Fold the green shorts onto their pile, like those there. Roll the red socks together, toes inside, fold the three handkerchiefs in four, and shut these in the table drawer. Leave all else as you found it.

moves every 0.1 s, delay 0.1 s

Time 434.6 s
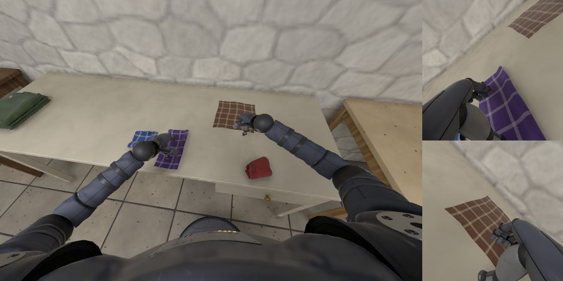C554 R540644375498599514488486598060t515509624i521584626m504584625r487584622l472587609e602601287 L445652347502599514487515402091t515506625i521400626m504400625r487400622l472402606e387610254 E495555

L496499477506501499500t500499500m500502500r500501500l500501501
L496499477505501500500t500497500i500503500m500505500r500503500
L497500477505501500500i500504500m500505500r500505500l500503501
L497501478506501499500t500497500i500504500m500505500l500502501
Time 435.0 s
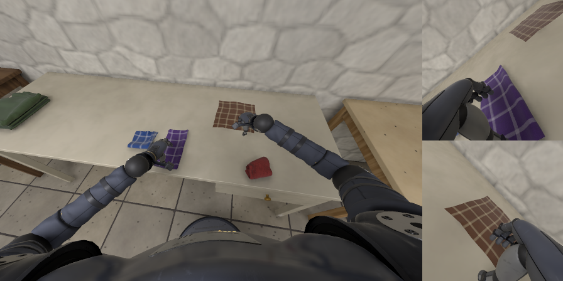C554 R540644375498599514488486598060t515509624i521584626m504584625r487584622l472587609e602601287 L443651338503597523486523404084t515502625i521404626m504403625r487403622l473405607e383608242 E495555

L497503478506501499500t500497500i500504500m500505500r500505500l500503501
L497507479505500499500i500504500m500505500r500505500
L496512481505500499500t500492500i500504500m500505500r500505500l500503501
L497515484505500499500t500497500i500504500m500505500r500505500l500503501
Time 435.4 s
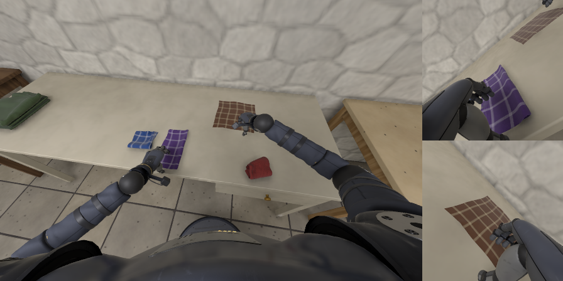C554 R540644375498599514488486598060t515509624i521584626m504584625r487584622l472587609e602601287 L442653329505595531485531406075t515498625i521409626m504410625r487410622l473409608e381607230 E495555

L498515487t500498500i500504500m500504500
L499511493501500500500t500498500i500503500
L500509498i500502500l500501500
L500508500
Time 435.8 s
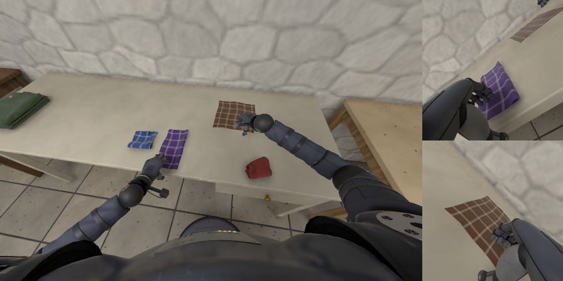C554 R540644375498599514488486598060t515509624i521584626m504584625r487584622l472587609e602601287 L441659324506594535485535408066t515494625i521414626m504414625r487414622l473412609e383608224 E495555

L500507500t500501500
L500507500t500497500i500502500m500502500
L500506499i500503500m500503500r500503500l500502500
L500503498501500500500
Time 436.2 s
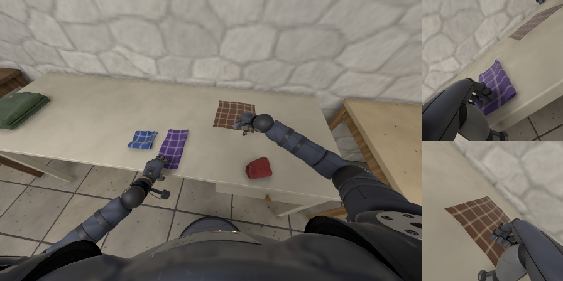C554 R540644375498599514488486598060t515509624i521584626m504584625r487584622l472587609e602601287 L441662324506594535485535408063t515492625i521415626m504415625r487414622l473412609e385609224 E495555

L499502497502500500500t500497500i500504500m500504500r500504500l500504500
L499502496503500500500
L499502496503500499500t500497500i500505500m500505500r500504500l500504500
L499501496503500499500t500497500m500505500e503500492
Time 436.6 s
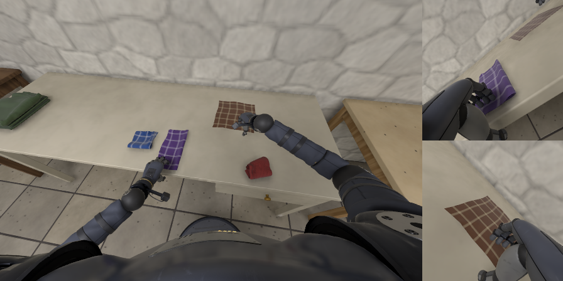C554 R540644375498599514488486598060t515509624i521584626m504584625r487584622l472587609e601601287 L441662323506592538485539409057t515489625i521418626m504417625r487418622l473417609e387610220 E495555

L499501497503499500500t500497500i500505500m500505500r500504500l500504500
L500501497503499500500t500497500m500505500r500503500
L500501497504500499500t500496500i500505500m500505500r500504500l500504500
L500501497504500499500t500495500m500505500
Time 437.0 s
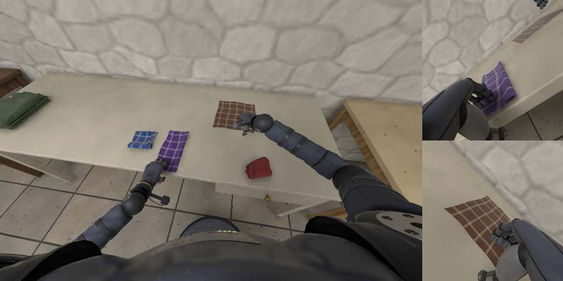C554 R540644375498599514488486598060t515509624i521584626m504584625r487584622l472587609e601601287 L441662322506590543486544411049t515485625i521423626m504421626r488423622l473421609e389611215 E495555

L500501496504500499500i500505500m500505500r500504500l500504500
L499501496505500499500t500495500m500505500
L499501497505500499500t500496499i500503499m500502499r500506500l500505500
L499501497505500499500i500503500m500502500r500502500l500501500
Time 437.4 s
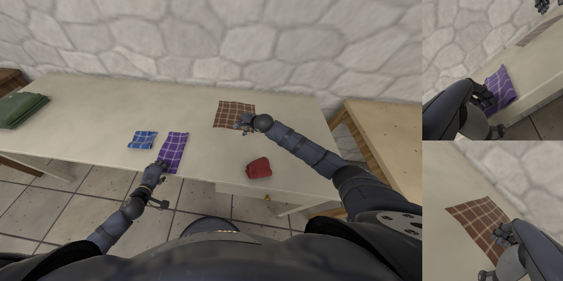C554 R540644375498599514488486598060t515509624i521584626m504584625r487584622l472587609e602601287 L441662321508586550487550415039t515480625i521427626m504426626r488427622l473426609e395613209 E495555

L500501497506500499500t500495500i500505500m500505500r500504500l500504500
L500500497507500499500
L500500497507500500500t500496500i500506500m500506500r500504500l500504500
L500500497507500499500t500499500i500502500m500501500r500505500l500505500
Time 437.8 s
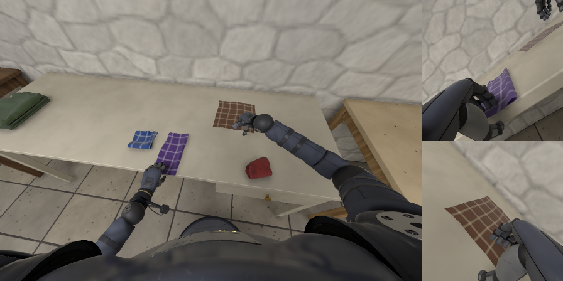C554 R540644375498599514488486598060t515509624i521584626m504584625r487584622l472587609e602601287 L441662320509581557487558420029t516475625i521431626m504430626r488432622l473430609e408616200 E495555

L499501497507500499500t500494499i500504499m500502499r500506500l500505500
L499501497508500499500t499495500i500504500m500505500r500502500l500502500
L499501496509500499500t500497499i500503499m500502499r500503500l500503500
L499501495510500499500t500501500i500502500m500501500l500502500e563506499
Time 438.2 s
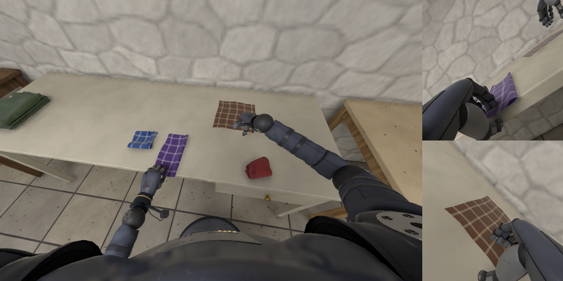C554 R540644375498599514488486598060t515509624i521584626m504584625r487584622l472587609e602601287 L440662319511574566488567427020t515470624i521435626m504435625r488437622l472435609e431620194 E495555

L499500496507500499500t500497500i500505500m500505500r500504500l500504500e539503501
L500497500497500500500t500497500m500504500e481497497
L500495501492500501500t500496500i500506500m500505500r500506500l500505500e452494495
L499497499498500500500t500497500i500506499m500505500r500506500l500505500e487497497
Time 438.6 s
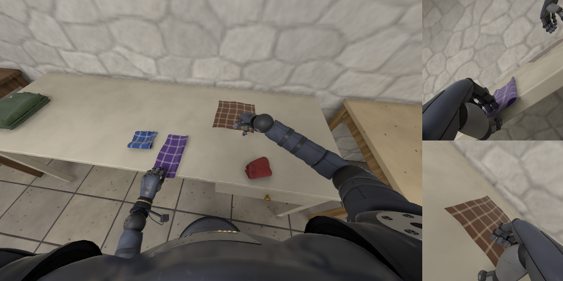C554 R540644375498599514488486598060t515509624i521584626m504584625r487584622l472587609e601601287 L440661318511572568488569429014t515467624i521440626m504439625r488441622l472439609e430619193 E495555

L500498499505500499500t500497500i500506499r500506500l500506500e522502500
L502498500t500497500i500506500m500505500r500506500l500506500
Lt500497500m500505500r500506500l500506500
Lt499496500i500505500m500505500r500505499l500506500
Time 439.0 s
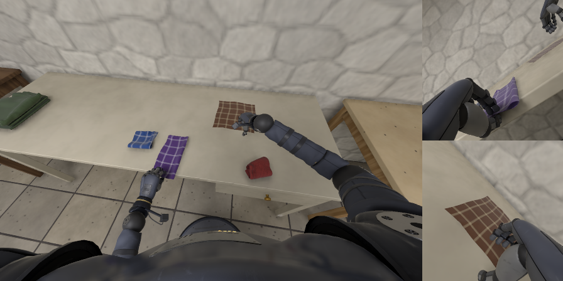C554 R540644375498599514488486598060t515509624i521584626m504584625r487584622l472587609e601601287 L440661318511570571489571431004t516464624i521447626m504445625r487449622l472447610e435620193 E495555

L498499501499500500500t499496500i500506499m500505500
L499495501497500500500t500495500i500506498m500505500
L501490503495500501500t500493499m500506499r500501500
L502486504494500501500t500493499
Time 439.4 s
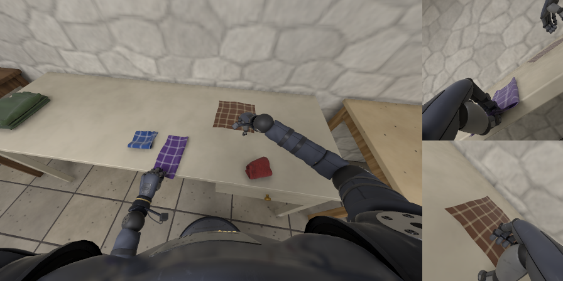C554 R540644375498599514488486598060t515509624i521584626m504584625r487584622l472587609e601601287 L440659318511572568489569429000t515463625i521450626m504450626r487453621l472451610e427618193 E495555

L501485504494500501500t501492498m500502499
L500484505494500500500t501488496i499507498m500503498
L501484507495500500500t501484495i499509497e442484527
L502485508495500501500
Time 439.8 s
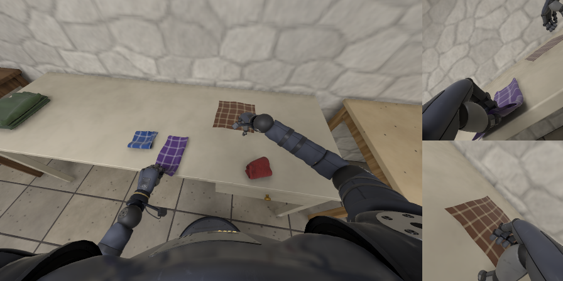C554 R540644375498599514488486598060t515509624i521584626m504584625r487584622l472587609e602601287 L441653320510578562488563423000t515462625i521449626m504451626r487453621l472451609e400612202 E495555

L501487508496500501500m501504498
Li499509497
hold
hold
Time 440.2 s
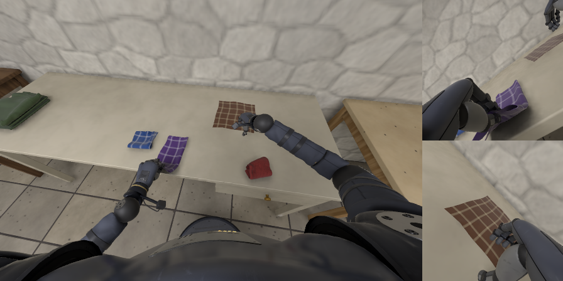C554 R540644375498599514488486598060t515509624i521584626m504584625r487584622l472587609e602601287 L441649322509581558487559420000t515461625i522449626m504451626r487453621l472451609e391609208 E495555

hold
hold
hold
L502492507496500501500
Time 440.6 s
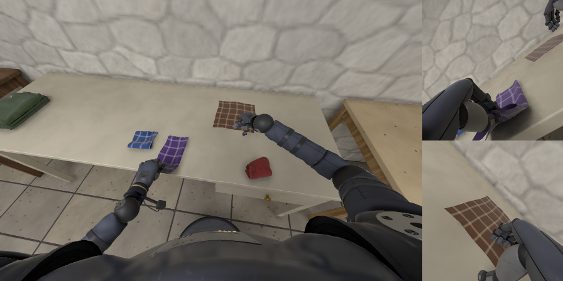C554 R540644375498599514488486598060t515509624i521584626m504584625r487584622l472587609e601601287 L441649323509581558487559420000t515461625i522449626m504451626r487453621l472451609e391609208 E495555

L503486513492500501500
L502485516490500501500
L502487516490500502500
L503487517490501502500
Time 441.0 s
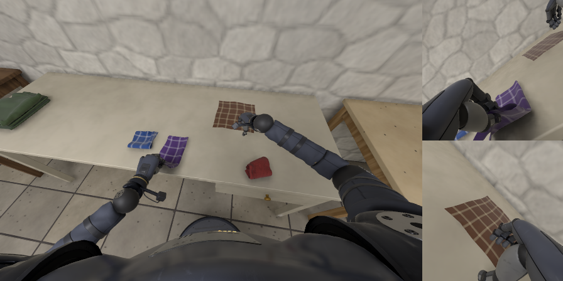C554 R540644375498599514488486598060t515509624i521584626m504584625r487584622l472587609e602601287 L442644328508587549487550414000t515461625i522449626m504451626r487453621l472452609e381605225 E495555

L504489518489501502500
L504490519487501502500
L504492520485501502500
L504493521485501502500
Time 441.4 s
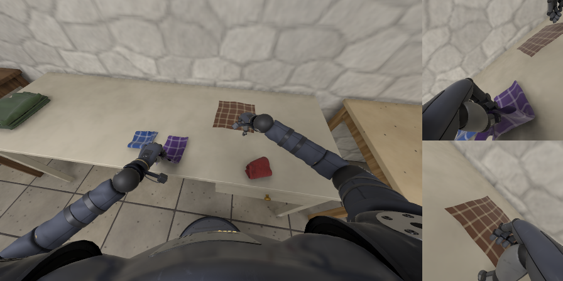C554 R540644375498599514488486598060t515509624i521584626m504584625r487584622l472587609e602601287 L443639335505594533484533407000t515461625i522449626m504451626r487453621l472452609e378603243 E495555

L505494521485501502500t501485495
L505496521486501502500
L505498521486501502500
L505500521487501502500
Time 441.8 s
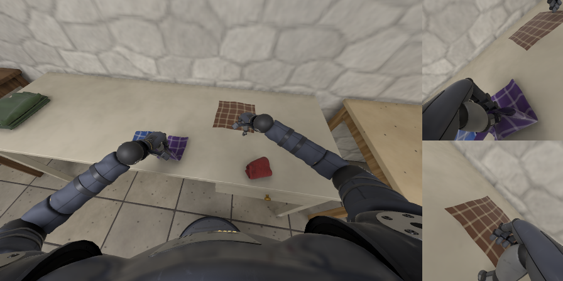C554 R540644375498599514488486598060t515509624i521584626m504584625r487584622l472587609e601601287 L445638344502599511482511402000t515461625i522449626m504451626r487453621l472452609e382603261 E495555

L505502522488501502500
L504504521489501502500
L504506521489501502500
L504507520489500502500
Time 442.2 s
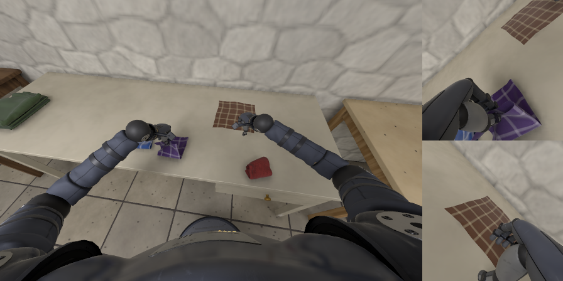C554 R540644375498599514488486598060t515509624i521584626m504584625r487584622l472587609e601601287 L447639352499600493480492402000t515461625i522449626m504451626r487453621l472452609e390603275 E495555

L504508520489500502500
L504510518493501502500
L504512516497501501500
L503514514499501500500
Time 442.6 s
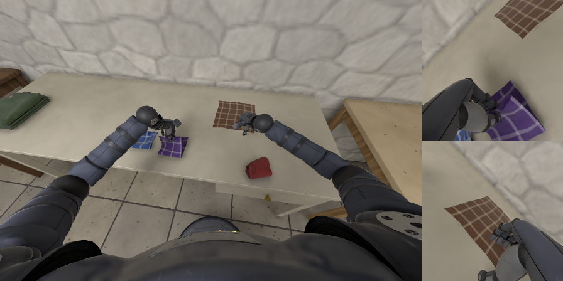C554 R540644375498599514488486598060t515509624i521584626m504584625r487584622l472587609e601601287 L449643360496598479479479405000t515461625i522449626m504451626r487453621l472452609e398602284 E495555

L502515513500501500500
L502516511503501500500
L503516510507500499500
L502517508509500498500
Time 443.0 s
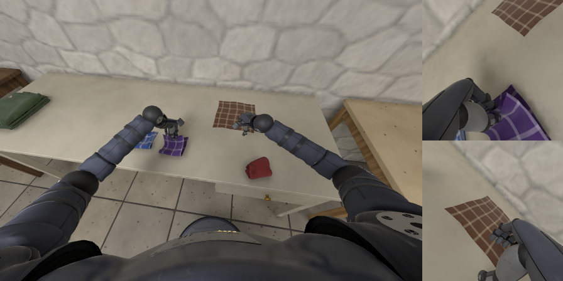C554 R540644375498599514488486598060t515509624i521584626m504584625r487584622l472587609e601601287 L450650365496598481478481404000t515461625i522449626m504451626r487453621l472452609e401604285 E495555

L501516507509500498500
L500510504506500499500
hold
L500500500501500500500
